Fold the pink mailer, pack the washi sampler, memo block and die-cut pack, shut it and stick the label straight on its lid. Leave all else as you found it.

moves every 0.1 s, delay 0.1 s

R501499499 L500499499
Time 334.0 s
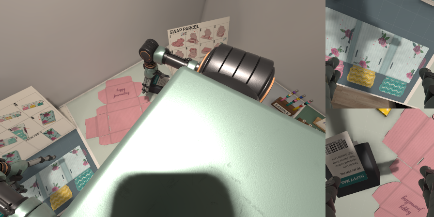C564 R487667372500600500444500417126t500425646i512574647m488574647e556611332 L365667254500600500556500583126t500575645i512426647m488426647e430621210 E444564

E509499
E532496
L501499499 E565491
E599486
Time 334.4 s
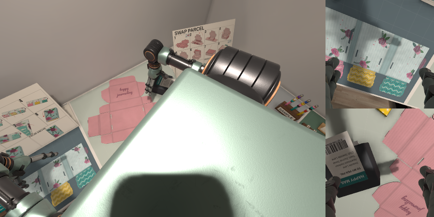C563 R496667372500600500439500421126t500425646i512574647m488574647e562611328 L366667263500600500561500579126t500575645i512426647m488426647e429621214 E447563

E626482
E640481
E639481
E624483
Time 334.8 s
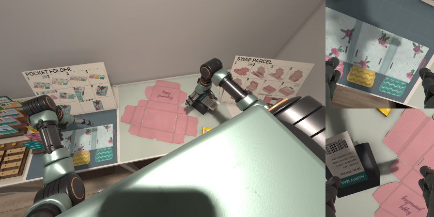C559 R563668356500600500408500460126t500425646i512574647m488574647e600612286 L397668323500600500592500540126t500575645i512426647m488426647e428622250 E476559

E596487
E560492
hold
hold
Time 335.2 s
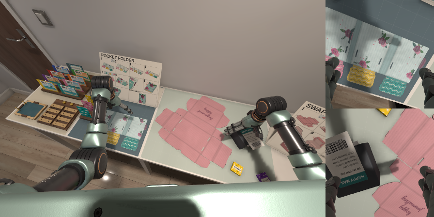C556 R605669322500600500400500499126t500425646i512574647m488574647e612613243 L439669355500600500600500501126t500575645i512426647m488426647e440623276 E499556

hold
hold
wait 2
R490498502500501501500 L503499499501517499500
R480499504500502501500 L507499500502534498500
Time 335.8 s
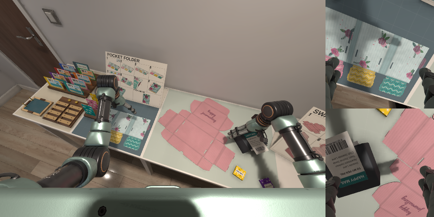C556 R607669319500600500400500501126t500425646i512574647m488574647e612613240 L442669356500600500600500499126t500575645i512426647m488426647e441623278 E500556

R470499507501503502500 L510500500502543497500
R466499508501503503500 L510500500501543497500
R463499509501503503500 L509500499501543497500
R462499509500504503500 L509499500502543497500
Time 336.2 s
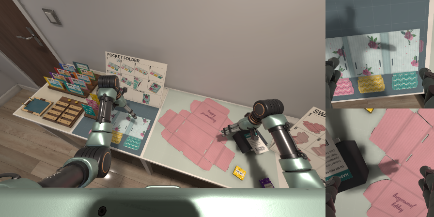C556 R596669322497600501400497505126t500425646i512574647m488574647e604620243 L446669357504600501585497448126t500575645i512426647m488426647e442623277 E500556

R461499509500504503500 L510499500502543497500
R462498509501503503500 L510499500502542497500
R461499509501503503500 L510499500501543497500
R462499509500504503500 L509499500502542497500
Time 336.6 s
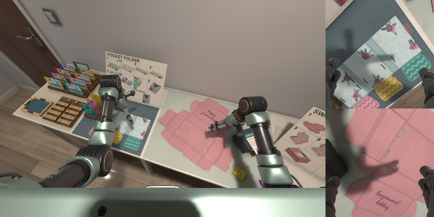C556 R581669327492600501401492510126t500425646i512574647m488574647e589627248 L450669357508600500539497408126t500575645i512426647m488426647e444622278 E500556

R462499509500504503500 L509499500503543497500
R461499510501504503500 L509499500505543497500
R462499509501503503500 L509499500506542497500
R461499509501504504500 L509499499507543496500
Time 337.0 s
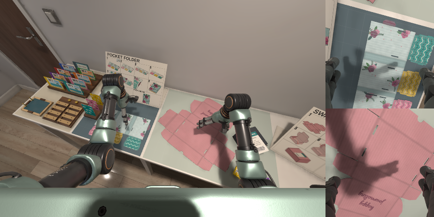C556 R565669331489599502402488515126t500425646i512574647m488574647e573631252 L454669357511599498480500402126t500575645i512426647m488426647e445622279 E500556

R463499509500504503500 L509499499506543496500
R463500509500504503500 L509499499506543497500
R466499508501503503500 L509499500506543497500
R470499507501503503500 L509499500506543497500
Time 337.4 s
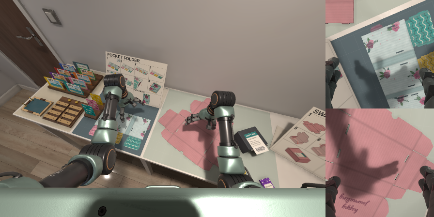C556 R550669335484599503403484520126t500425646i512574647m488574647e558631256 L458669357515599498428510432126t500575645i512426647m488426647e447622279 E500556

R475499505501502503500 L509499500507543496500
R479500504500502504500 L509499500507542496500
R484499504500502505500 L509499500506542497500
R488499503500501505500 L509498500506539497500
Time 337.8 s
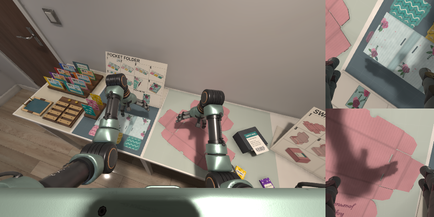C556 R538669338480598505405479524126t500425646i512574647m488574647e549630258 L462669358519598497403519487126t500575645i512426647m488426647e448621280 E500556

R494499501501500504500 L506499499504525498500
L502499499
R500499498
hold
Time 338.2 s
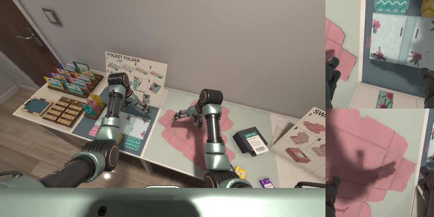C556 R535669339475597505407474524126t500425646i512574647m488574647e548630258 L464669358520598495405521525126t500575645i512426647m488426647e449620281 E500556

hold
hold
L500499498
L500498498
hold
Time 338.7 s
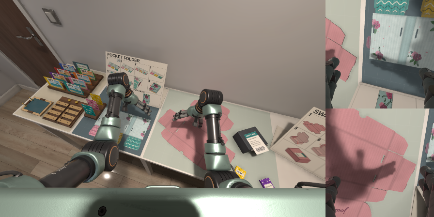C556 R535669339475597506407474524126t500425646i512574647m488574647e548630258 L464669358520598495405521525126t500575645i512426647m488426647e449620281 E500556

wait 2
B500500496
B499501486
B498503470
B497505454
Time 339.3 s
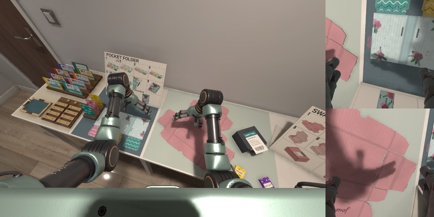C556 R535669339475597506407474524126t500425646i512574647m488574647e549630258 L464669358520598495405521525126t500575645i512426647m488426647e449620281 E500556

B496506442
B496507433
B496508428
B496508427
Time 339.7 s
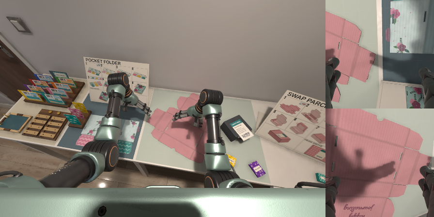C556 R535669339475597506407474524126t500425646i512574647m488574647e549630258 L464669358520598495405521525126t500575645i512426647m488426647e449620281 E500556

B495507428
B496507434
B497506446
B498504457
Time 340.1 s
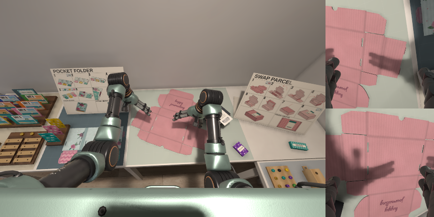C556 R535669339474597506407474524126t500425646i512574647m488574647e548630258 L464669358520598495405521525126t500575645i512426647m488426647e449620281 E500556

R499499499 B498502473
B499501489
hold
hold
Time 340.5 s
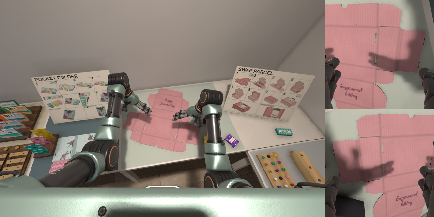C556 R535669339474597506407474524126t500425646i512574647m488574647e548630258 L464669358520598495405521525126t500575645i512426647m488426647e449620281 E500556

hold
hold
hold
R500502499 L500502499
R500509499e501509501 L500509499e500508501
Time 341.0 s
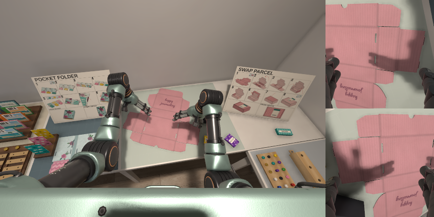C556 R535669339475597506407474524126t500425646i512574647m488574647e548630258 L464669358520598495405521525126t500575645i512426647m488426647e449620281 E500556

R500517499e501518501 L500517499e500517501
R500523499e501523501 L500523499e500522501
R500524499e501522501 L500523499e500522501
R500520499e500521501 L500520499e500521501
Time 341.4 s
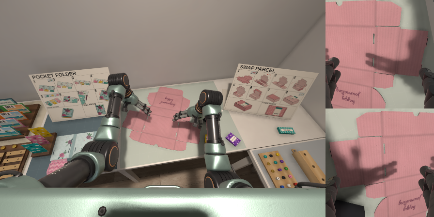C556 R535670339475597506407474524126t500425646i512574647m488574647e549630258 L464670358520598495405521525126t500575645i512426647m488426647e449620281 E500556

R500513499e500518502 L500513499e500518502
R500504499
hold
hold
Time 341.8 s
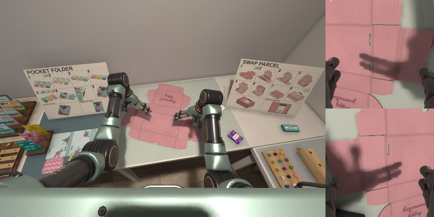C556 R535669339475597505407474524126t500425646i512574647m488574647e548630258 L464669358520598495405521525126t500575645i512426647m488426647e449620281 E500556

hold
hold
R500511499 L499511498
R500522499 L499522497500499500500
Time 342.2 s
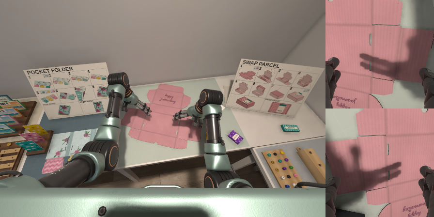C556 R535669339475597506407474524126t500425646i512574647m488574647e548630258 L464669358520598495405521525126t500575645i512426647m488426647e449620281 E500556

R500525499500499500500 L498524496
R500519499 L499519497
R500513499 L499513498
R499507499 L500507499
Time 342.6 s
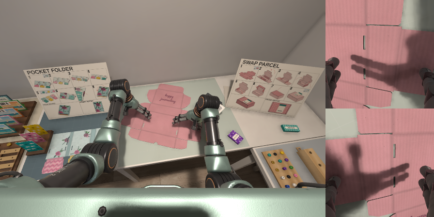C556 R535679339474597505406474523126t500425646i512574647m488574647e549630257 L464679357520598495405521524126t500575645i512426647m488426647e448621280 E500556

R499504499 L500504499
R499504499 L501503499
L501502499
hold
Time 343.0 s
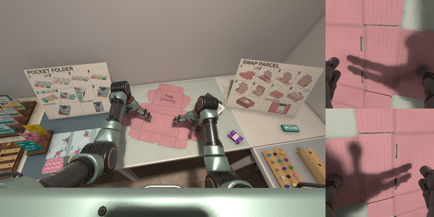C556 R535680340475597506406475523126t500424645i512574647m488574647e549630257 L464681357520598495405521524126t500575645i512426647m488426647e448621280 E500556

hold
R501504499500500501500 L501501500
R501504499500500500500 L501501501
R500505499t500501501 L501502501
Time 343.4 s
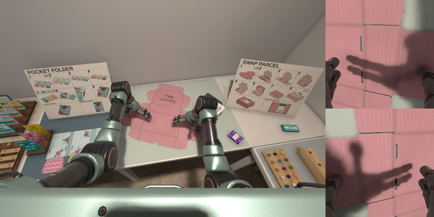C556 R535681340477597505406476524126t500424645i512574647m488574647e549630258 L464681357520598495405521524126t500575645i512426647m488426647e448621281 E500556

R500505499 L501503501
R501505499500500501500
Rt500502500
Rt500501500 L500502500499500499500
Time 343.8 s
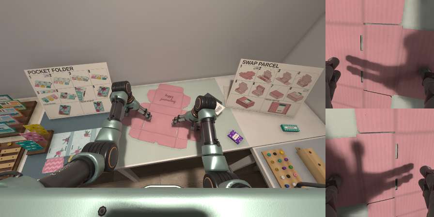C556 R535681341478598505405478524126t500425646i512574647m488574647e548630258 L464681358519598496405520523126t500576645i512426647m488426647e449621282 E500556

hold
hold
R502504498500496503500 L500502491500498499500t500499501
R504504497500493503500 L500502482500495499500
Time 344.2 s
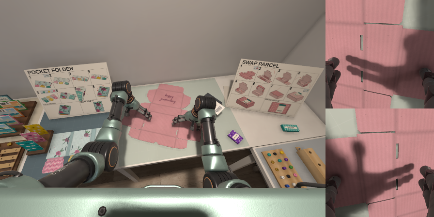C556 R535681340479598505405478524126t500425646i512574647m488574647e548630258 L464681358519598495405520523126t500576645i512426647m488426647e449620282 E500556

R505504496500491503500 L501502474499492499500
R505504496500490503500 L501502470499490499500t500498501
R505504497500490503500 L502502468499489499500
R504504497501490502500 L502502469499490499500t500497500
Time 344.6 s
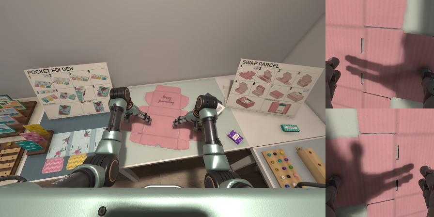C556 R536681339478598502403478513126t500425646i512574647m488574647e549630259 L464681348519598498403519511126t500576646i512426647m488426647e450626272 E500556

R503504497501491502500 L502502474499491499500
R503502497500491503500 L501501479499493499500
R505495498 L498494487
R508488500500497502500 L494487494499498499500t500498501
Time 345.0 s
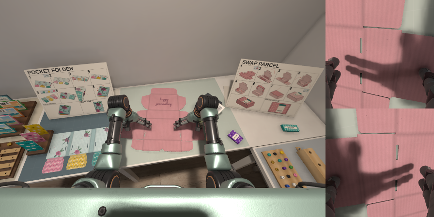C556 R537681338478597499403478501126t500424645i512574647m488574647e550630259 L464681339519598500402519501126t500574645i512426647m488426647e451630260 E500556

R516485501501499500500 L484484500500499499500t500500501
R523486501501500499500t500499500 L476486500t500501500
R523490499501500499500 L475489500t500502500
R517492500500500499500 L481492500
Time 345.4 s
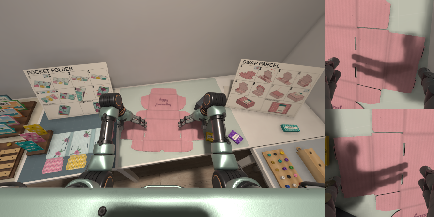C556 R544676338478598500402478500126t500425646i512574647m488574647e555630259 L457676338520598500402520500126t500574646i512426647m488426647e445630259 E500556

R510496500500500499500 L490496500
hold
R500499499
Rt500501500 L500499499
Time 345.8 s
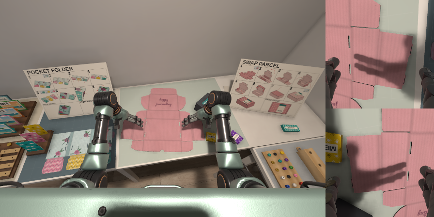C556 R548674338479598500402479500126t500424646i512574647m488574647e559630259 L453674338521598500402521500126t500575646i512426647m488426647e440630260 E500556

hold
hold
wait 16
R502500499500500501500t500504500i500496500m500496500 L499500499500500499500t500495500i500504500m500504500
R503502499t500512500i500488500m500488500 L497501500t500488500i500512500m500512500
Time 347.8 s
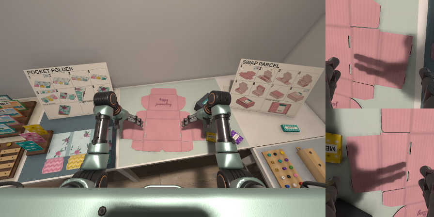C556 R548674338479598500402479500126t500425646i512574647m488574647e559630259 L453674338521598500402521500126t500575646i512426647m488426647e440630260 E500556

R504502498500500502500 L495502500500501498500i500512500m500512500
R505502498t500510499i500489499m500489499 L495502500500501498500t500490499i500511499m500511499
R506503498500501502500t500507499i500490499m500490499 L495503500500501498500t500493500i500511500m500511500
R506503498500501502500t500506500i500489500m500489500 L495503501500501498500t500494500i500512500m500512500
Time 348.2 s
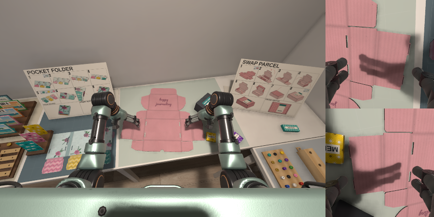C556 R550675338477597500403477500105t500438646i512560647m488560647e562630259 L452676339523597499403523501105t500562646i512440647m488440647e438630260 E500556

R506503498500501502500t500506500i500488500m500488500 L494503501500501497500t500494500i500512500m500512500
R506503498500501502500t500506500i500487498m500487498 L494503501t500494500i500512499m500512499
R506503498500501503500t500507500i500488494m500488494 L494503500500500498500t500493500i500512494m500512494
R506503498t500508500i500489490m500489490 L495503500500501497500t500492499i500511490m500511490
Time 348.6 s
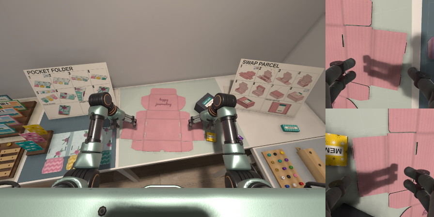C556 R552677337474597500404474502083t500445646i512545646m488545646e566630258 L449677340526596499404526502084t500555646i512454646m488454646e434630261 E500556

R506503499500500502500t500509499i500494493m500494493 L495503500501501497500t500491499i500506493m500506493
R505503499501500502500t500509496i500497495m500497495 L496503500501501498500t500491496i500503495m500503495
R505503499501501502500t500509492 L496504500500500498500t500490492
R504503498500501502500t500507494i500499499m500499499 L497504500500500498500t500493494
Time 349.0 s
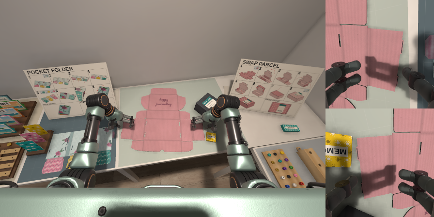C556 R554679337471596501404471502064t500456644i512536637m488536637e570630257 L448679340530595499405530503064t500544644i512463638m488463638e431629261 E500556

R503504498t500506503i500495499m500495499 L498504500t500494502i500505498m500505498
R501504499t500498503i500501500m500501500 L499503500t500502503i500500499m500500499
R500504499t500502496i500501500m500501500 L499503500t500498496
R500503499t500507495i500497499m500497499 L500503499t500492495i500503499m500503499
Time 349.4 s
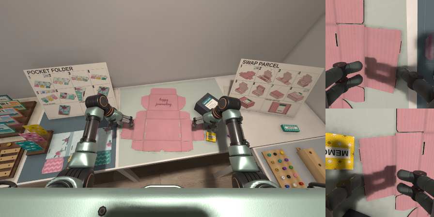C556 R555681337469595501405469503057t500461643i512535636m488535636e571630257 L447681340531595499405531503056t500539643i512466636m488466636e429629261 E500556

R500503499t500501495i500501500m500501500 L500503499t500499496i500498501m500498501
R500503499t500499497 L501503499t500501497
R500503499 L500503499i500497501m500497501
R500502499 L500502499
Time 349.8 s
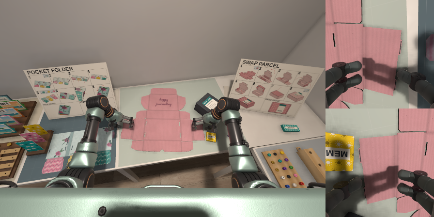C556 R555682337469595501405469503055t500463636i512535636m488535636e571630257 L447682340531595499405531503055t500537636i512464637m488464637e430629261 E500556

R500502499 L500502499
R500502499 L501502499
R500502499
L500501499
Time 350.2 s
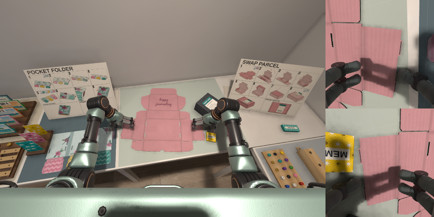C556 R555684337469595501405469503056t500463635i512536636m488536636e571630257 L447684340531595499405531503057t500537635i512464637m488464637e430629261 E500556

R500500499
hold
hold
hold
R499502499 L501501499
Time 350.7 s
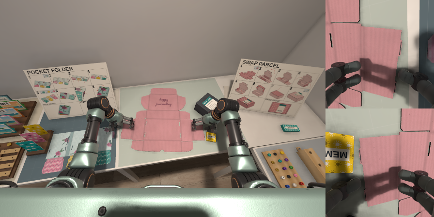C556 R555684337469595501405469503056t500463635i512536636m488536636e571630257 L447684340531595499405531503057t500537635i512464637m488464637e430629261 E500556

R498504500500500501500 L502504499
R494503500 L506503499
R491501500 L509501499
R488501499 L512500499
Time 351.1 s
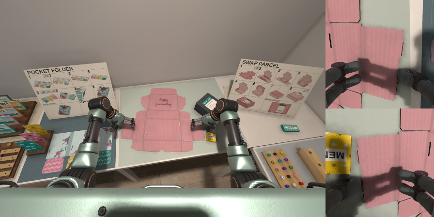C556 R554685337469595501405469503056t500463635i512536636m488536636e570630257 L448685341531595499405531503056t500537635i512464637m488464637e431629261 E500556

R488500499 L511500499
R490497499t500501501 L509497499t500499501
R493493499500500502500t500504501 L507493499t500496501
R494488499t500507500 L506487499500501498500t500493500
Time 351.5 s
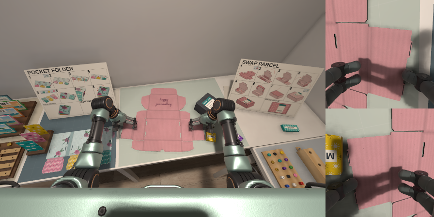C556 R551684338470595501405470503063t500456636i512536636m488536636e567630258 L451684341530595499405530503063t500543636i512464637m488464637e434630262 E500556

R493482499500500503500t500510499 L507482499t500491499
R489478499t500512499 L510479498500500497500t500489498
R486479499500500503500t500514498 L513479498t500487497
R483482500500500504500t500515497 L516482498500500497500t500485497
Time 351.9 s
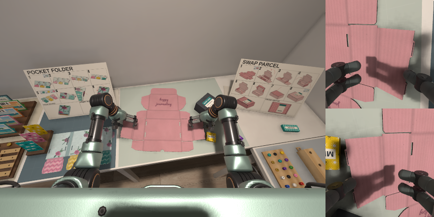C556 R549677337469595501405469503065t500454637i512536636m488536636e567630257 L453677340531595499405531503065t500546637i512464637m488464637e434630261 E500556

R481486500t500517496 L518486499500501496500t500484496
R478490500500499505500t500518496 L521490499499500495500t500484497
R479494500t500517496 L520495499t500484497
R495503500500500501500t500512498 L504504499499500499500
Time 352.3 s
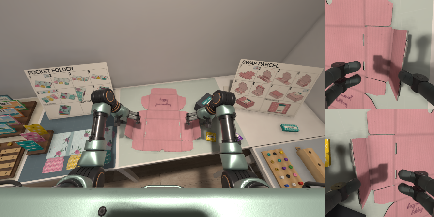C556 R543671339466594501406466503053t500466633i512536636m488536636e563630260 L459671341534594499406534503053t500533633i512464637m488464637e438630264 E500556

R513510499500500497500t500501499i500497495m500497495 L487510499500501503500t500500499i500504495m500504495
R524518498t500496501i500499500m500499500 L475518500500500503500t500505500i500501500m500501500
R528524498500500499500t500498501i500494498m500494498 L472525500500500501500t500505502i500504499m500504499
R526525498t500506498i500489497m500489497 L474525499t500495499i500509498m500509498
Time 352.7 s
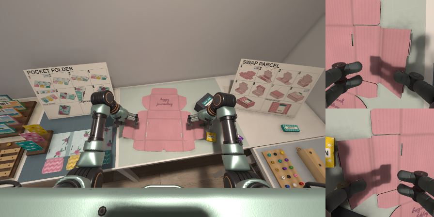C556 R549676337469595501405469503047t500471632i512534634m488534634e565630258 L453676340531595498405531503047t500530631i512466635m488466635e437630262 E500556

R519522498t500499498i500496496m500496496 L480522498t500500497i500504495m500504495
R509516499t500499498i500499497m500499497 L490516499t500500497
R501511499t500501499i500497499m500497499 L499511499t500497499i500503498m500503498
R495506500t500506498i500495498m500495498 L505505500t500493499i500504499m500504499
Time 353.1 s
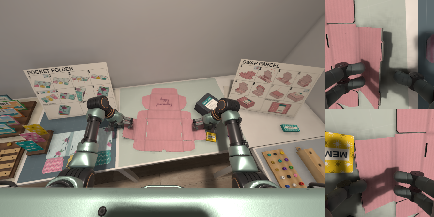C556 R555685337469595501405469503040t500472630i512529631m488529631e571630257 L447685340531595499405531503042t500530629i512471631m488471631e430629261 E500556

R493504499t500512496i500490497m500490497 L507503499t500487496i500509497m500509497
R492502499t500515493i500487495m500487495 L508502499t500499500i500502500m500502500
R491502499t500513494i500489495m500489495 L508502499t500498499i500504499m500504499
R491501499t500509496i500491497m500491497 L509501499t500504502i500502502m500502502
